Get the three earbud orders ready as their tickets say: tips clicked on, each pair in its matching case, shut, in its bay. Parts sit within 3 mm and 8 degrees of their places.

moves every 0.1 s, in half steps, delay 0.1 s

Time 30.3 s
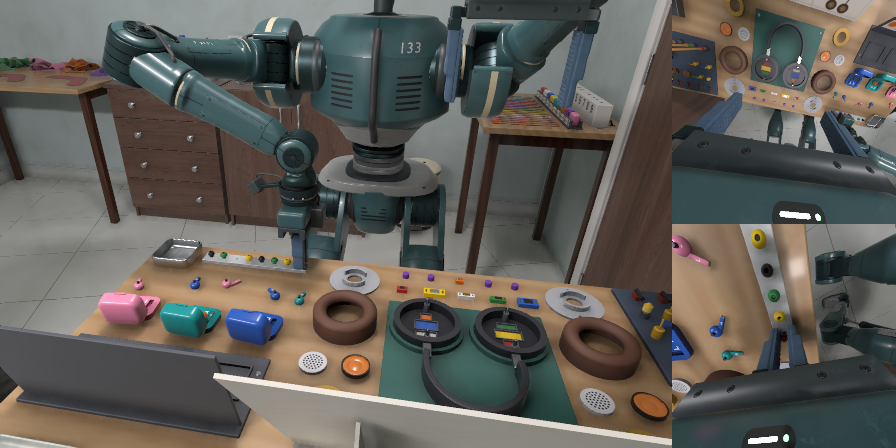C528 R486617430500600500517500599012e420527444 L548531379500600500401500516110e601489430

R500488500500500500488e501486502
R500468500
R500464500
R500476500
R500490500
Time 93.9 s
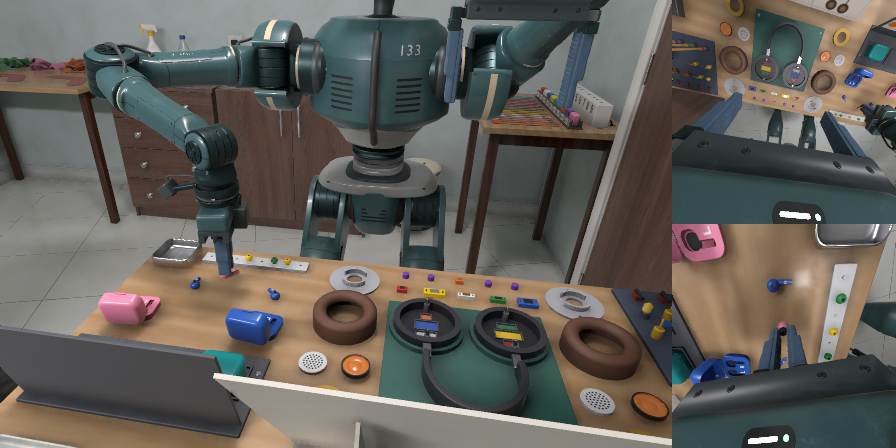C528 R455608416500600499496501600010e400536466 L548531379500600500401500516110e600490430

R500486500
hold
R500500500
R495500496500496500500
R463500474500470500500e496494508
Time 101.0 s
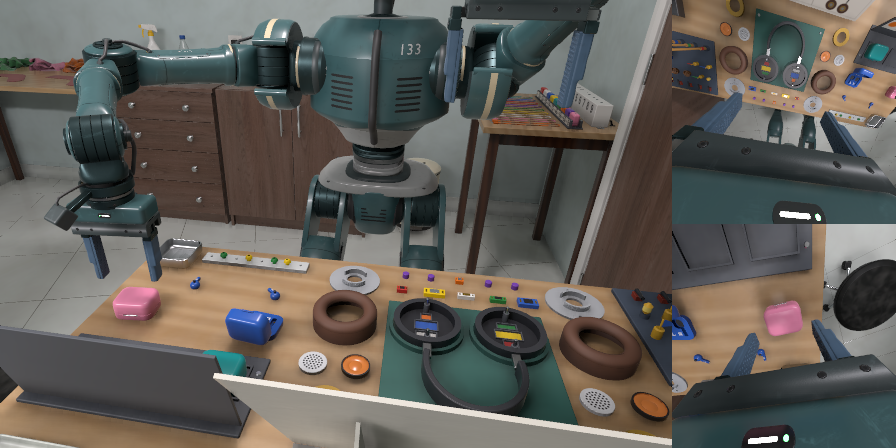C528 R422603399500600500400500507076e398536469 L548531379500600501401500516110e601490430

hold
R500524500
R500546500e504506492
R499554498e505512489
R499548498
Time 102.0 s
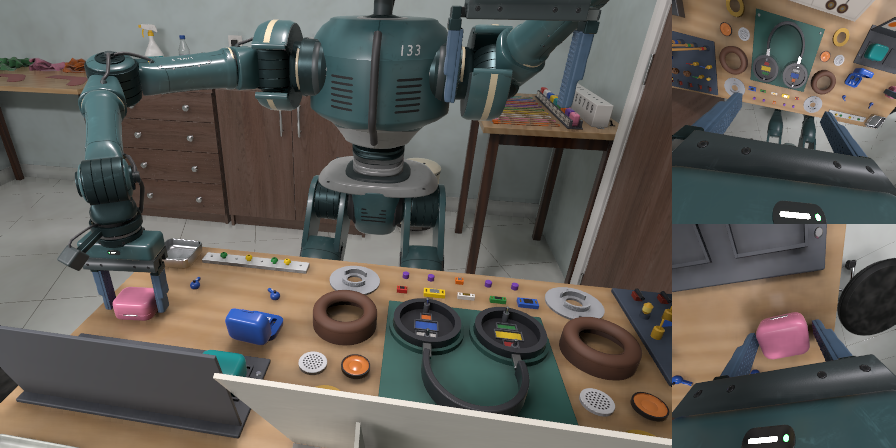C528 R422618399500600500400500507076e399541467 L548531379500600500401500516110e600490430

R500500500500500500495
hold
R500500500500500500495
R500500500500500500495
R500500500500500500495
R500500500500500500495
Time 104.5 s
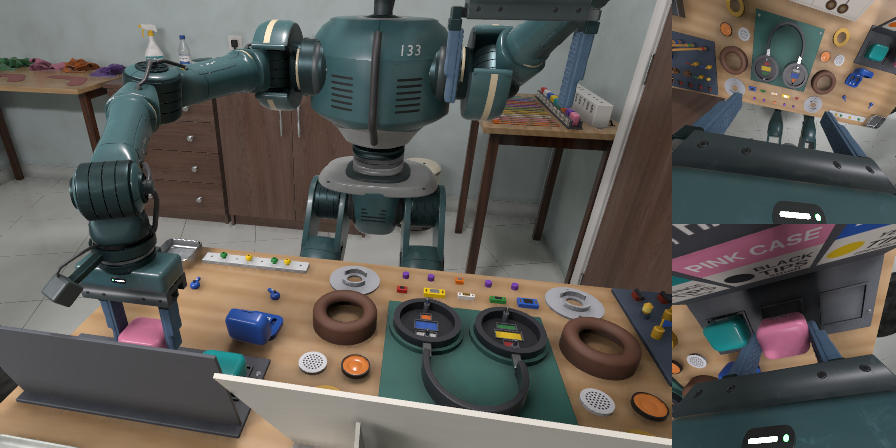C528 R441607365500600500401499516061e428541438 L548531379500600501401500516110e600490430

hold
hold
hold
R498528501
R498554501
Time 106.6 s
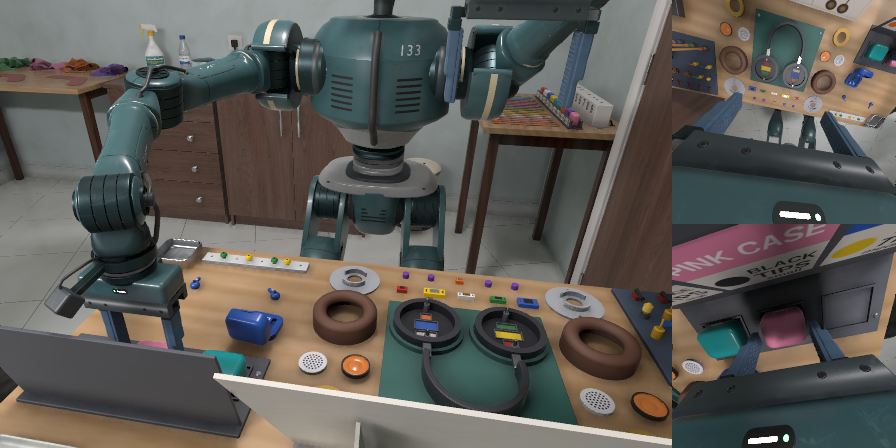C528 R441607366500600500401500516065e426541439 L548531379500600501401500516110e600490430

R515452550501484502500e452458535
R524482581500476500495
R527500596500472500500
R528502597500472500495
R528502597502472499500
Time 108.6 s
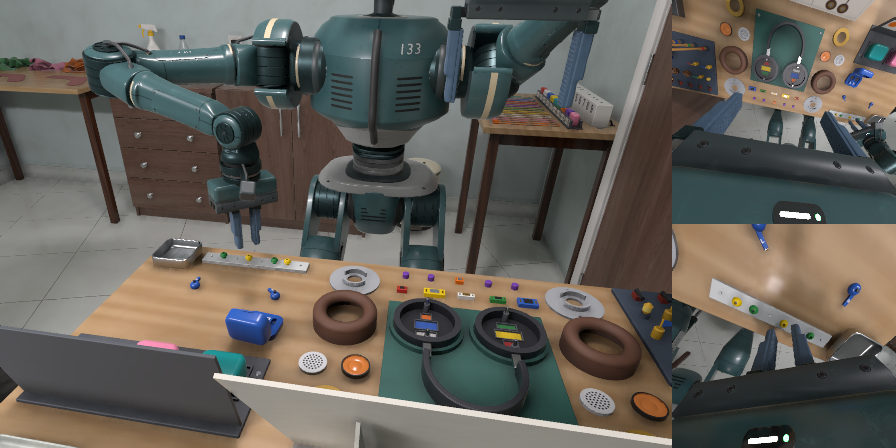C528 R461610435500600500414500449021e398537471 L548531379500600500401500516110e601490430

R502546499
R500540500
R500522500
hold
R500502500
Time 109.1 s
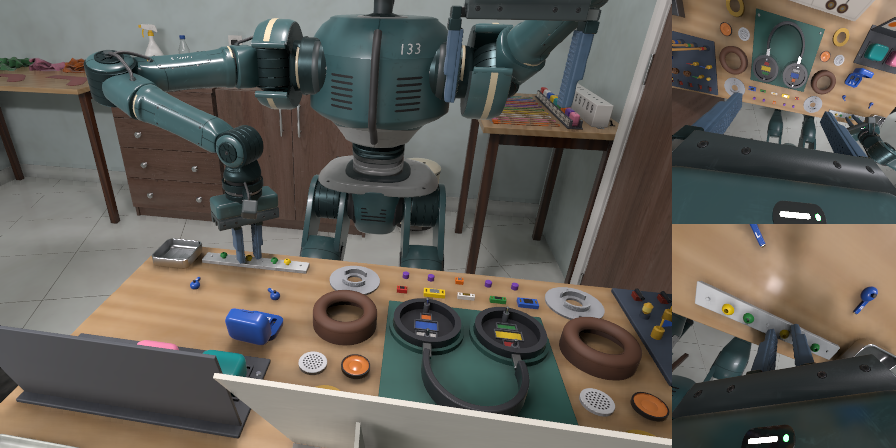C528 R461617435500600500414500449021e398541469 L548531379500600500401500516110e601490430

hold
hold
R500500500500500500490
hold
hold
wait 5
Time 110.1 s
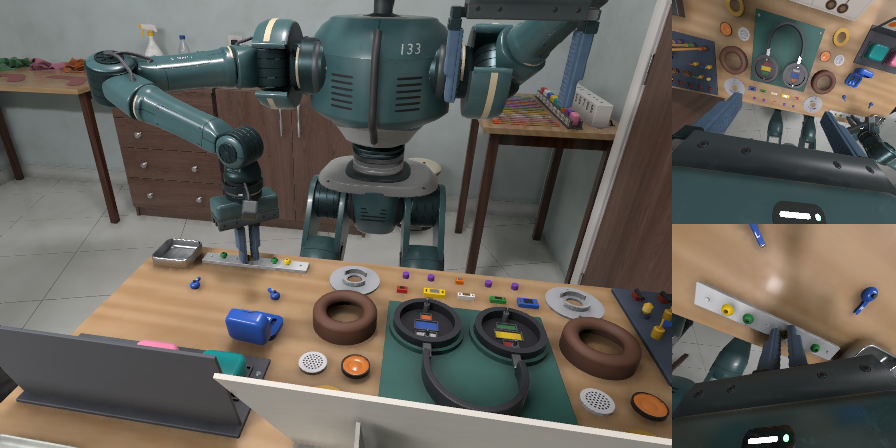C528 R461617435500600500414500449011e398541469 L548531379500600501401500516110e601490430

R500488500500500500489e498488501 Le498500501
R500468500e499478503
R501458502
R499474503
R500490500
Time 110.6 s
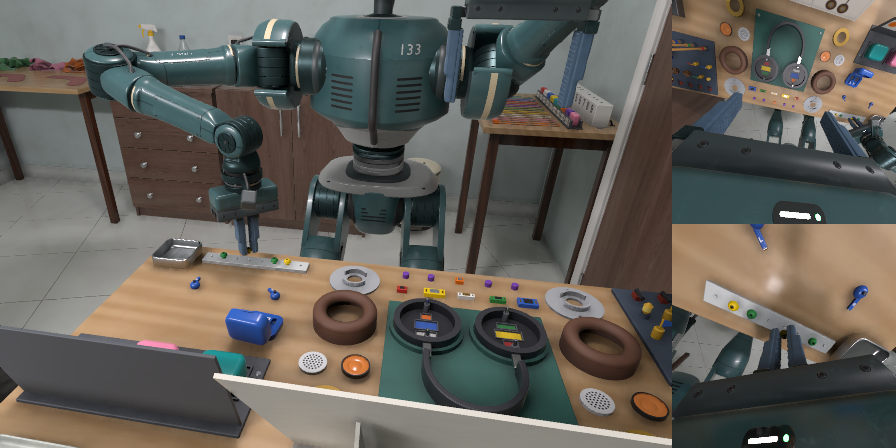C528 R461612435500600500414500449011e398537470 L548531379500600500401500516110e600490431

hold
hold
hold
R520494465500496500500
R540488431500492500500
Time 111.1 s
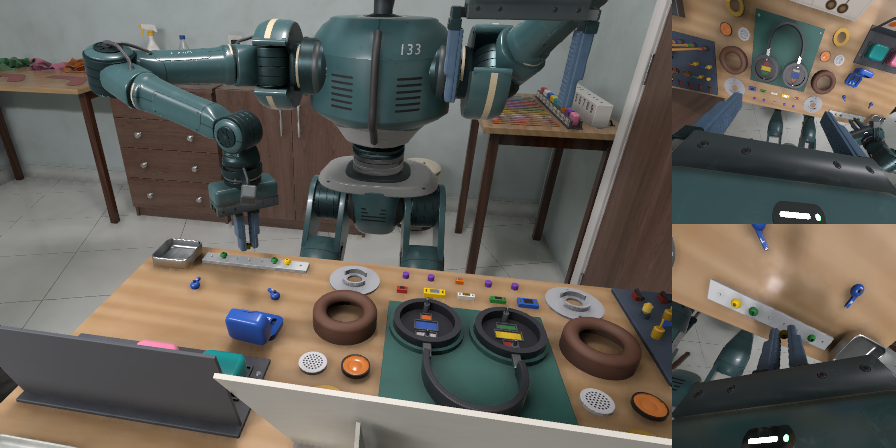C528 R463610432500600500415500448012e399537467 L548531379500600500401500516110e600490430

R550486417500490500500
R550488417499490498500
R548488421499490498500
R544490426498492501500
R529494454498496501500
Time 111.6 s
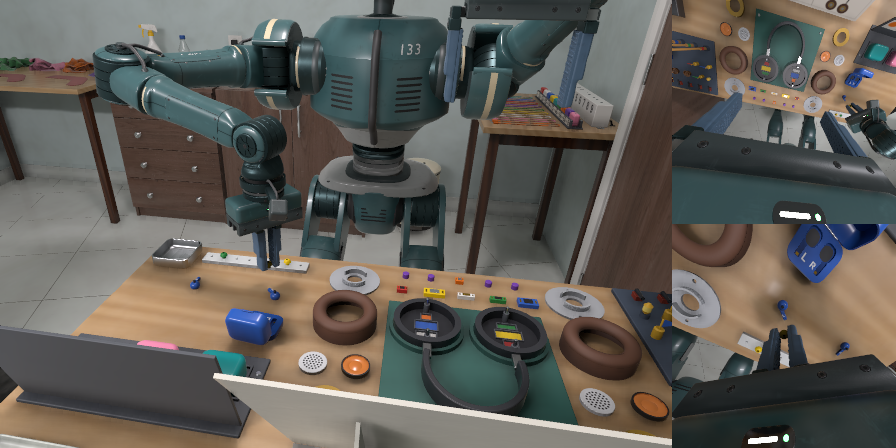C528 R477607408499600500420500440012e414536449 L548531379500600500401500516110e600490431

hold
hold
hold
hold
hold
R497528499500496500500
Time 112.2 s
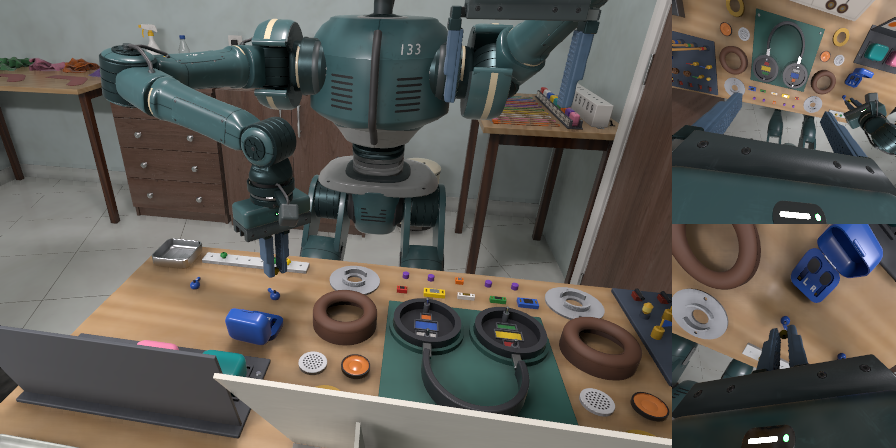C528 R477607408500600500420500440012e415536447 L548531379500600501401500516110e600490430

R496554501500492500500
R496548501
R497526499500498500500
hold
R500502500
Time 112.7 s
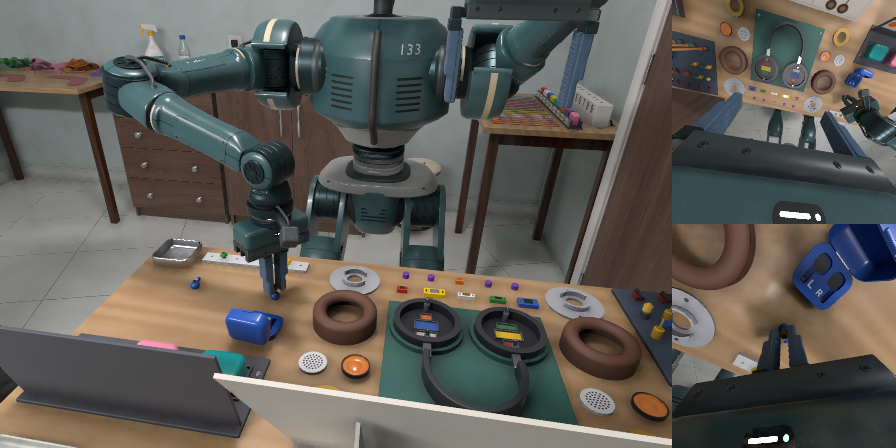C528 R477616408500600500422500437012e416541447 L548531379500600500401500516110e600490430

hold
hold
R500508500e501494497
R500516500e503500498
R500522500
R500526500
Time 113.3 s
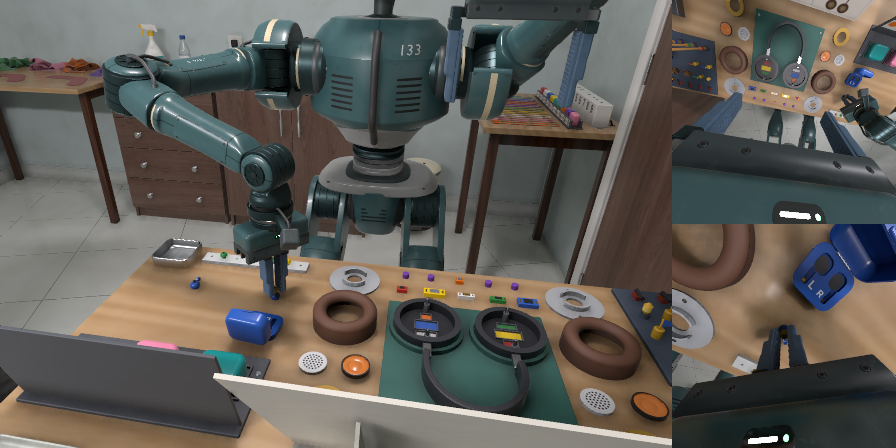C528 R477617408500600500422499437012e416540447 L548531379500600500401500516110e600490431

R500526500
R498522501
R498504501
R498480501
R501450502
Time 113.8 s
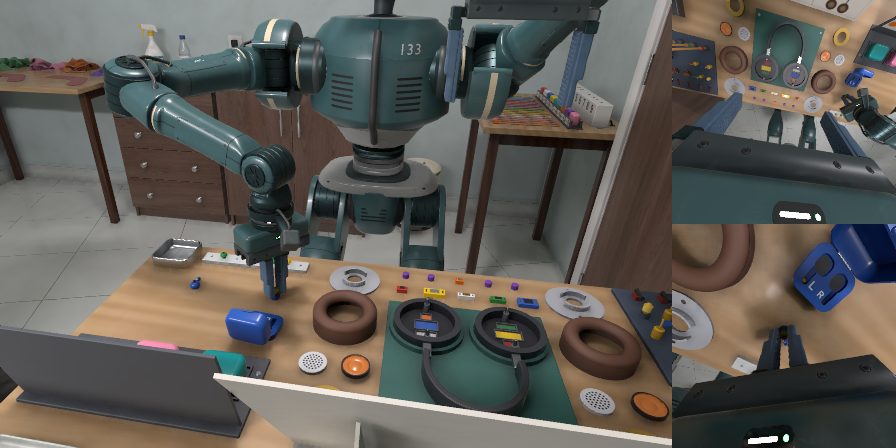C528 R476617408500600500422500437012e416540447 L548531379500600501401500516110e600490430

R501434502
R500458500
R500486500
hold
hold
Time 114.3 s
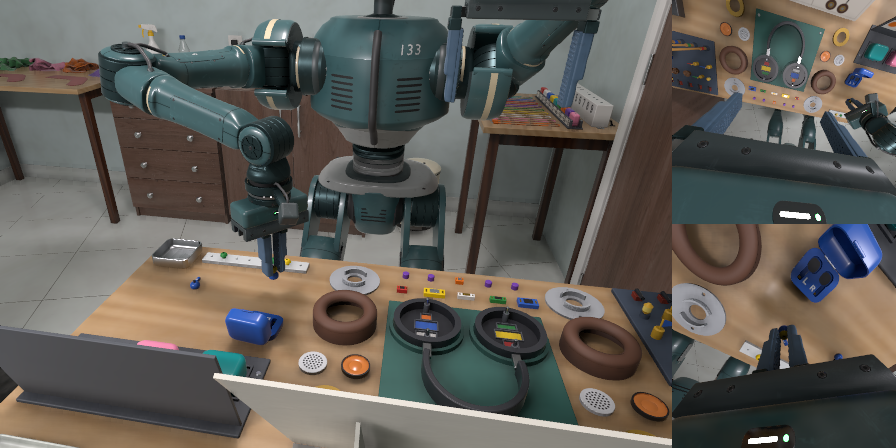C528 R477606408500600500422500437012e415536448 L548531379500600501401500516110e600490431

R500496471500538500500
R499490442500576500500
R499488431499590498500
R500488432499590498500e532494476
R498488433499590498500e533490477
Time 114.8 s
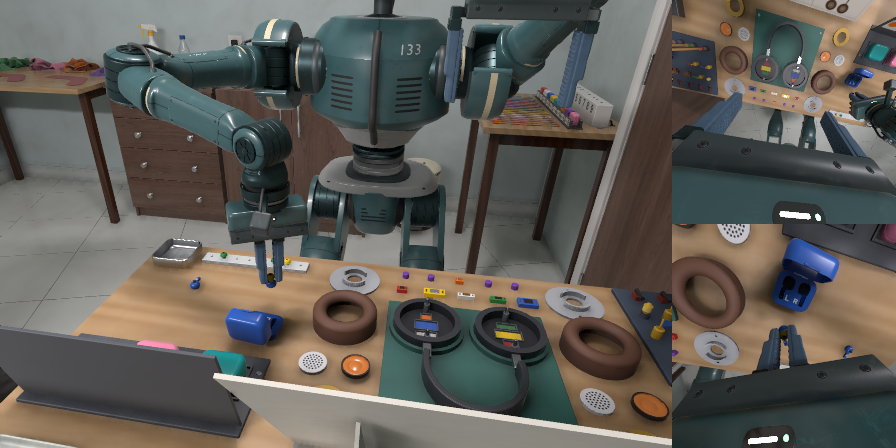C528 R476604396500600500401500487012e421535443 L548531379500600500401500516110e600490431

R499488438498584501500
R498492462498552501500
R501496487500518500500
hold
R498502501500500500500
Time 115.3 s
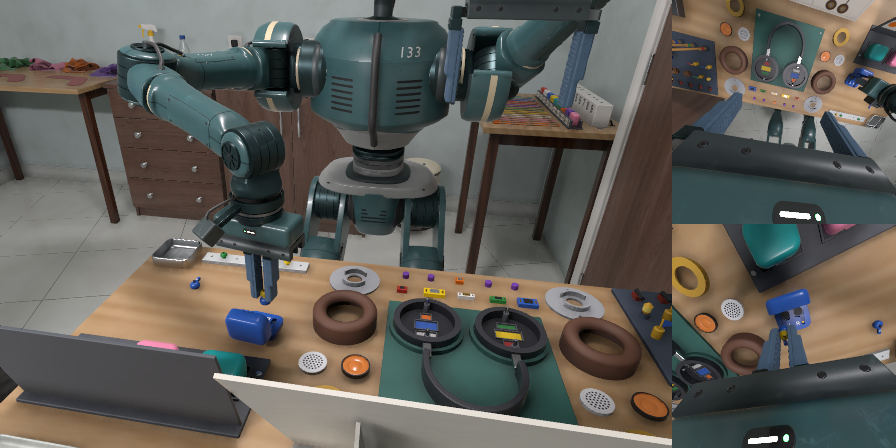C528 R476602385500600500406500535012e426534440 L548531379500600500401500516110e600490431

R498506501
R498522501
R499538498
R498548497
R497546499
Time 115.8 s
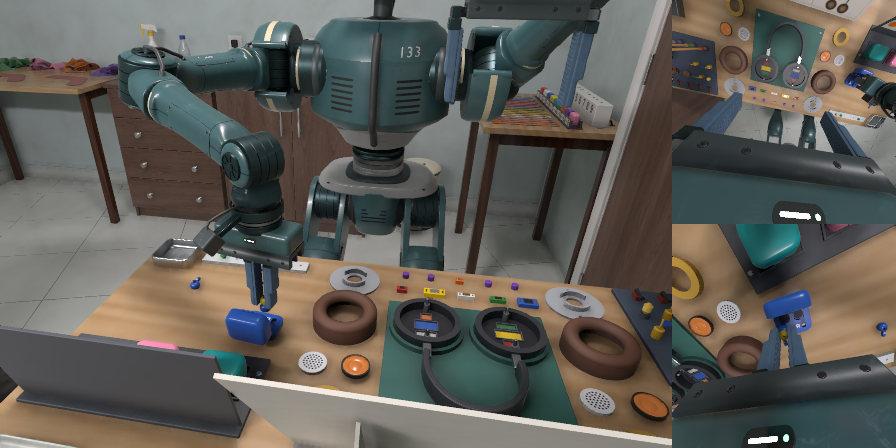C528 R476610385500600500406500535012e426538439 L548531379500600501401500516110e600490431

R498538501
R500526500
R500514500
hold
hold
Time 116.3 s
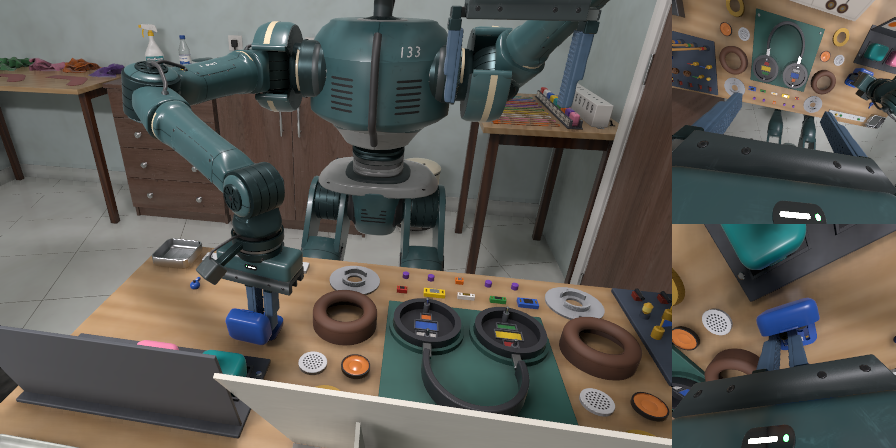C528 R475616385500600500406500535012e427541439 L548531379500600500401500516110e600490431

hold
R500502500
R500504500
hold
R500504500500502500500
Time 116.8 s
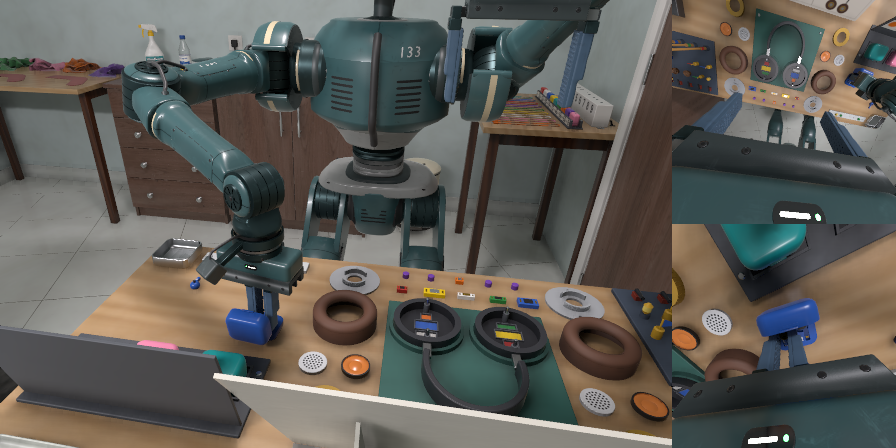C528 R475616385500600500406500535012e427541439 L548531379500600500401500516110e600490431

hold
hold
R500504500500500500510
R500504500500500500505
hold
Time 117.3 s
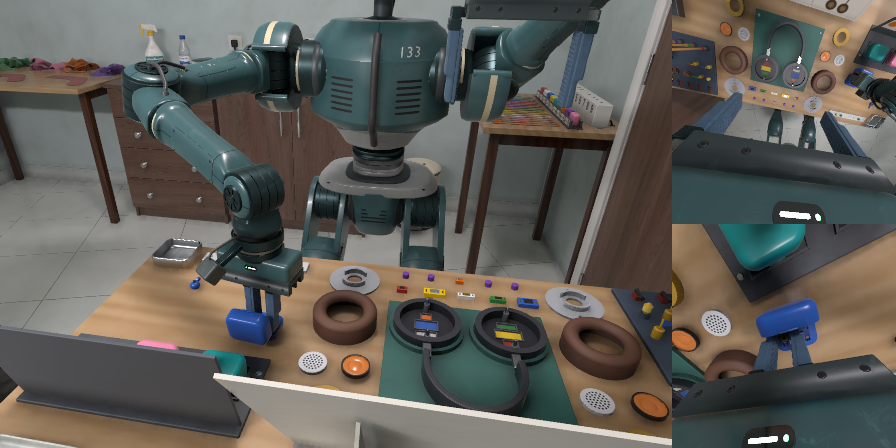C528 R475616385500600500407500536019e427541439 L548531379500600501401500516110e600490431

hold
hold
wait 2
R500486500
R501474504500502500504
R504470527500514500500
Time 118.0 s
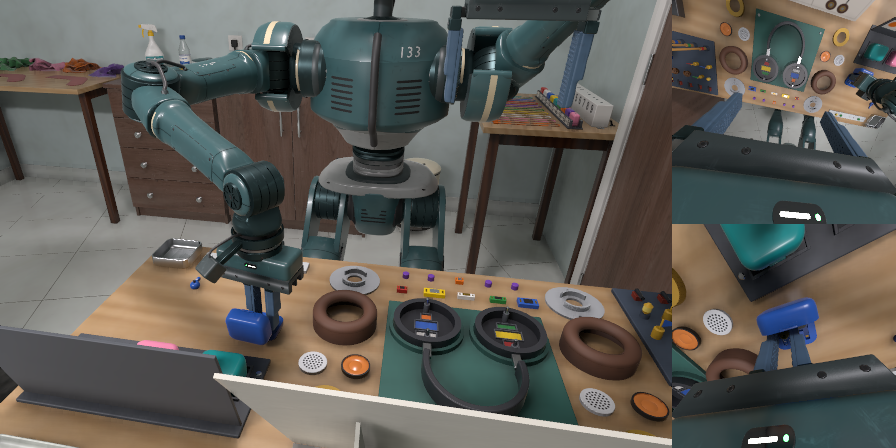C528 R476613386500600500407500538021e426540439 L548531379500600501401500516110e600490431

R504474553500528500500
R504484573500538500500
R506494583500544500500
R508500589500546500500
R508500589500548500500
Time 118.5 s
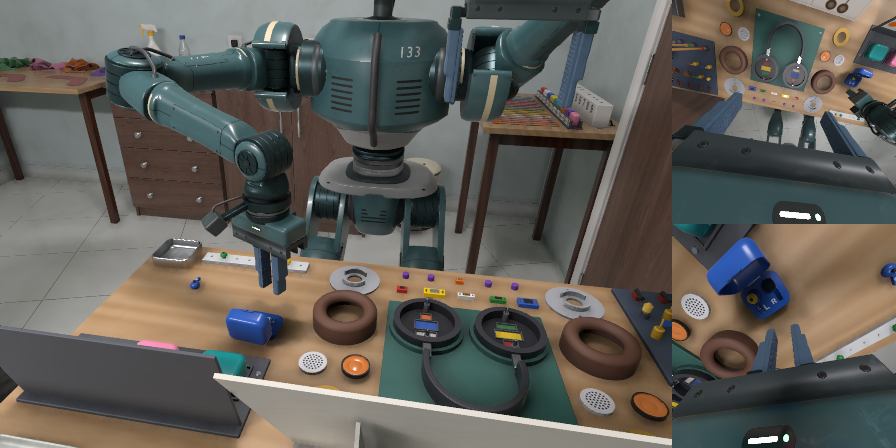C528 R477609406500600500425500566021e417537446 L548531379500600501401500516110e600490431

R508500586500548500500e473490524
R508500586500548500500e477492520 Le503496498
R509502588500548500500e482494520
R506502583502544499500e482500520
R505498550502526499500e488500511
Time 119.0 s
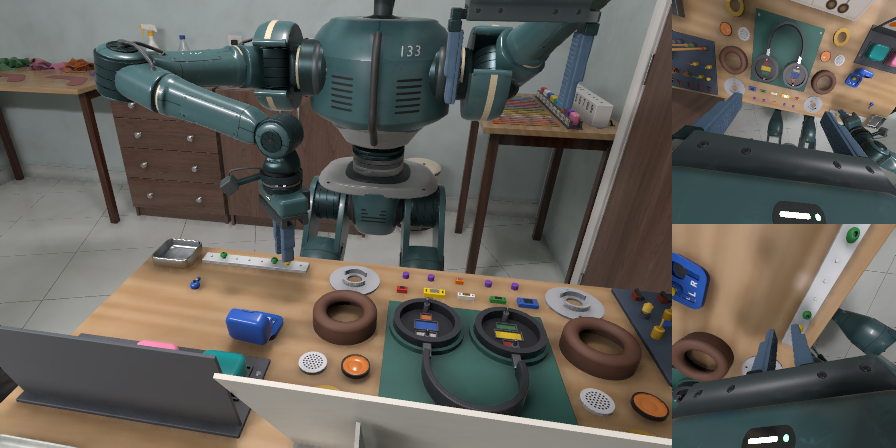C528 R479609430500600499461501592021e410535453 L548531379500600501401500516110e600490430

R501500516501510502500e500502500
R501502502501502502500
hold
R500502500
R499524498
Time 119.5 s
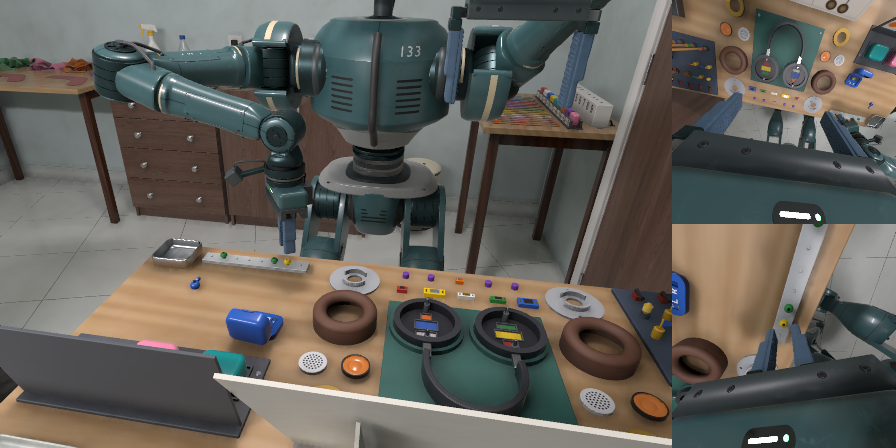C528 R480610432500600500465500594021e410535453 L548531379500600500401500516110e600490430

R501546497
R502540499
R500522500
hold
R500502500
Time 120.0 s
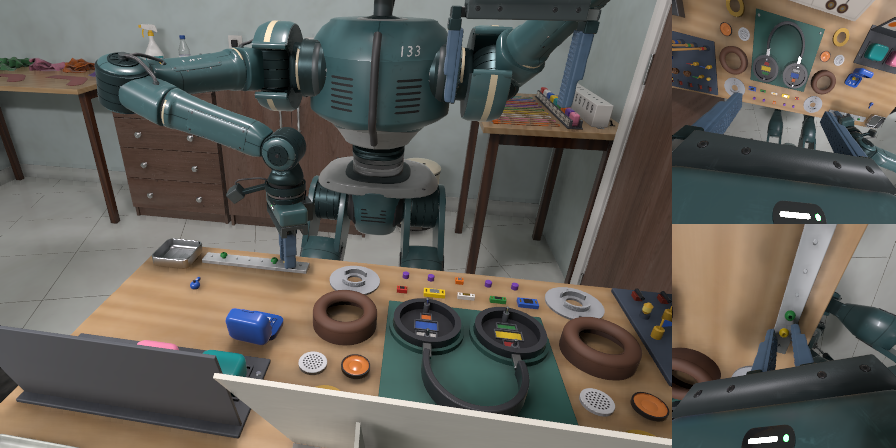C528 R480617432500600500465500594021e411540452 L548531379500600500401500516110e600490430

hold
hold
R501500502502500499500
R501500502503500501500
R500500500503500501500
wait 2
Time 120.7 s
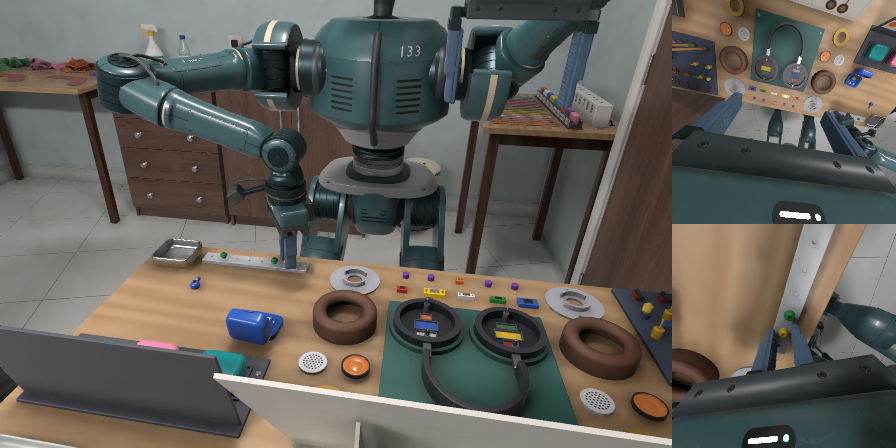C528 R480617432500600502465498594021e411540451 L548531379500600501401500516110e600490430

hold
R500500500500500500490
hold
hold
hold
R500488500500500500495
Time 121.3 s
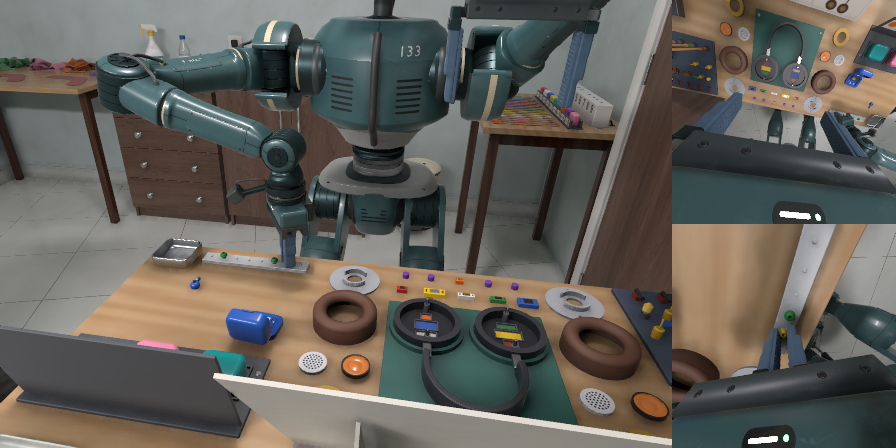C528 R480617432500600502465498594011e411540451 L548531379500600501401500516110e600490430

R500468500500500500495
R500464500500500500495
R500476500
R498490501
hold
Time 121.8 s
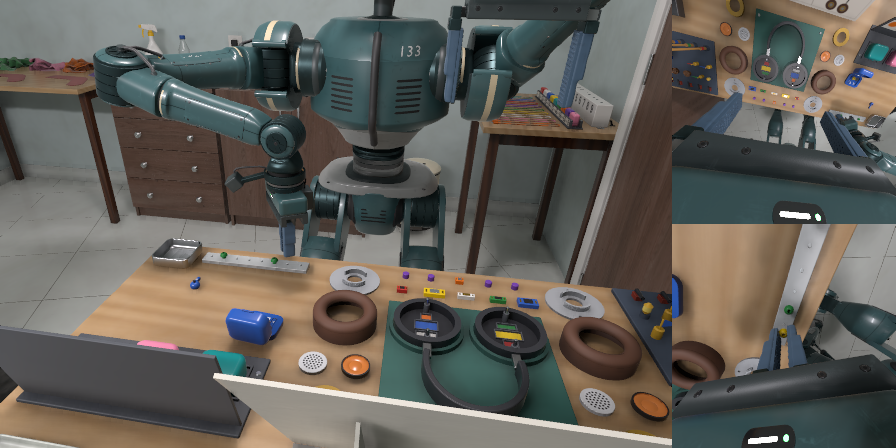C528 R480611432500600502465499594011e410537452 L548531379500600501401500516110e600490430

hold
hold
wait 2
R464494483498498501500
R425488469497494499500
R410488464499494498500e454488560
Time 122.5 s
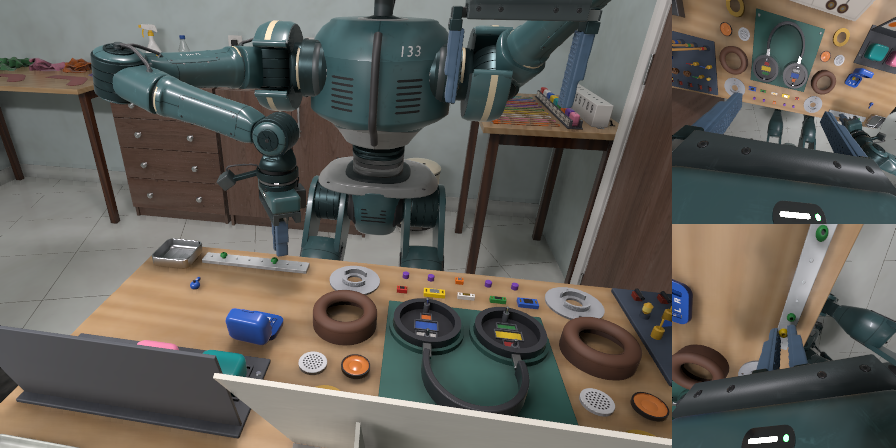C528 R472610428500600501463500593012e406536458 L548531379500600501401500516110e600490430

R411492462500494500500
R412492463500494500500
R412492463500494500500
R412492463498494501500
R419494466500494500500
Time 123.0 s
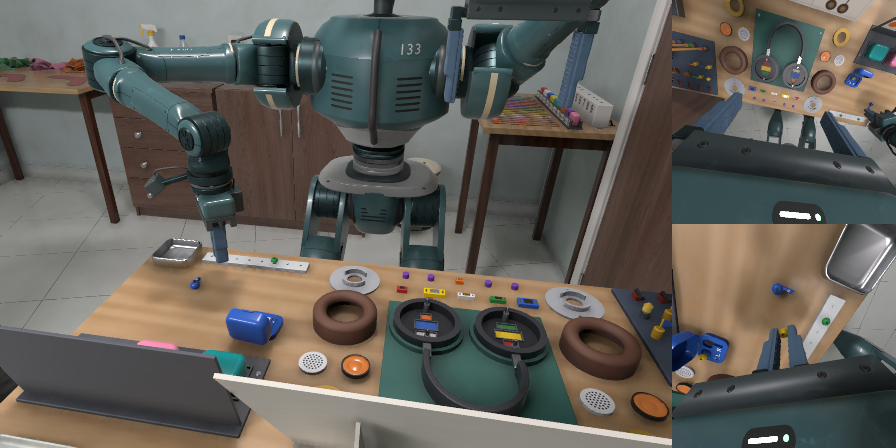C528 R447607418500600500458500591012e397535471 L548531379500600500401500516110e601490430

R449496479
hold
R500500500
hold
R500504500
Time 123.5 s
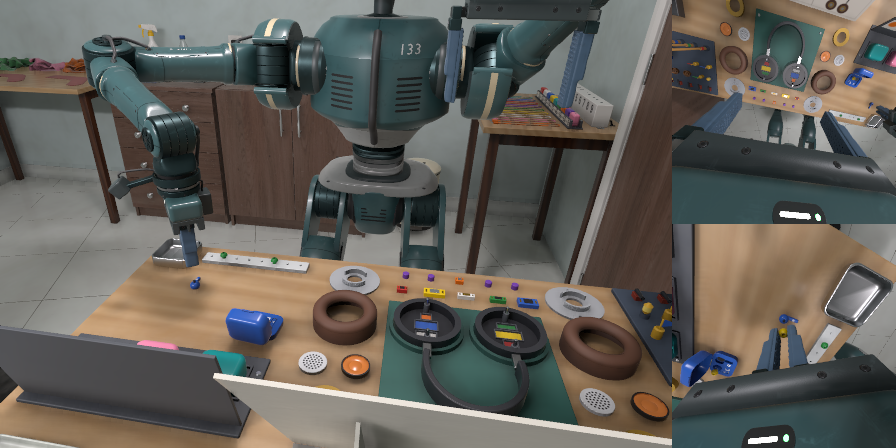C528 R441607415500600500456500590012e396536474 L548531379500600500401500516110e601490430

R500528500500506500500
R502550499498512501500
R500544500
R500526500500502500500
hold
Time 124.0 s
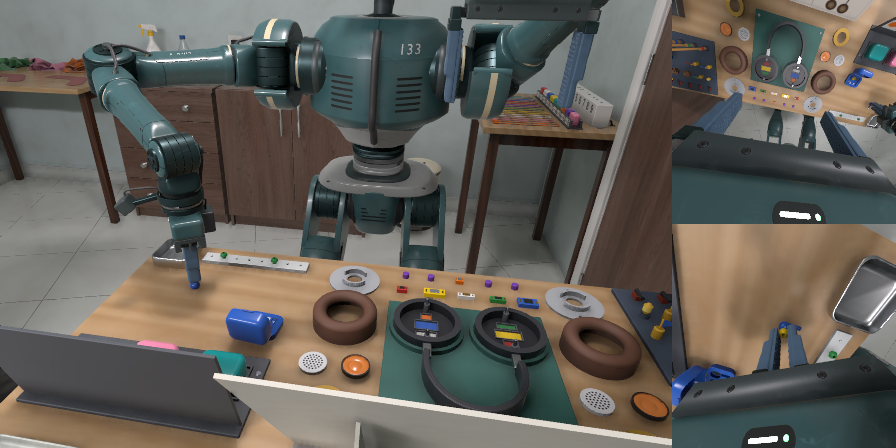C528 R441616415500600500461500592012e397539472 L548531379500600500401500516110e601490430

R500502500
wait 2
R500508500
R500516500
R500520500
R500524500e504502492 Le498500501
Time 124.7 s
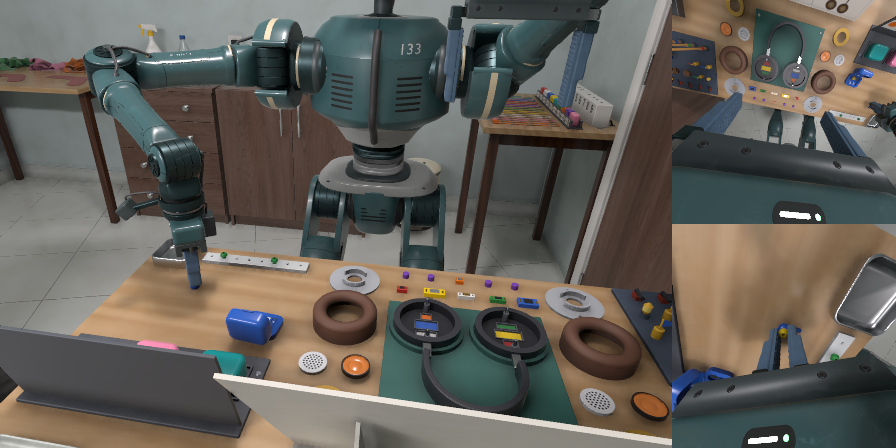C528 R441617415500600499461501592012e397539472 L548531379500600500401500516110e601490430

R500526500
R498522501
R498502501
R499480503
R501450502
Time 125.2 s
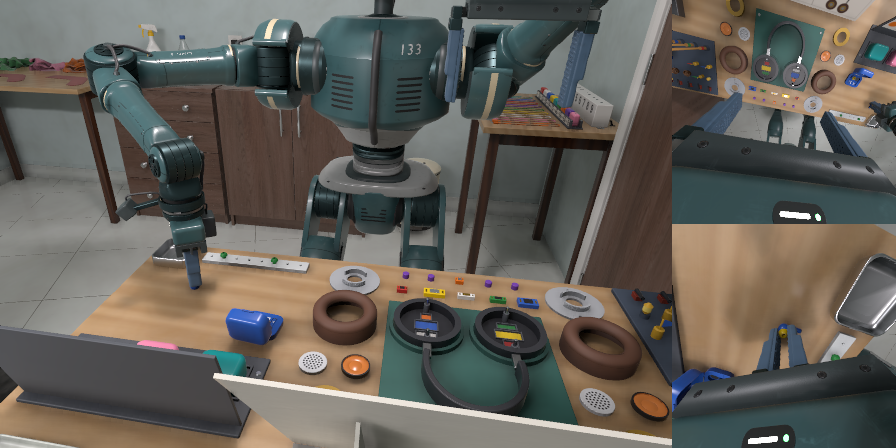C528 R441616415500600500461500592012e397538472 L548531379500600501401500516110e600490430

R501434502
R500458500
R500486500
hold
hold
